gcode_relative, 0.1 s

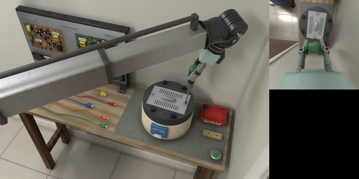R 712 -647 317, -6 35 -94, 99 15 0, 32. Base. Camera -15 -709 986, 63 25 -73, 37 -93 0

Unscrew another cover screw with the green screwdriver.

G91 G1 X-0.2 Y-0.1 Z9.0 A0.0 B0.1 C-2.3 S0.0
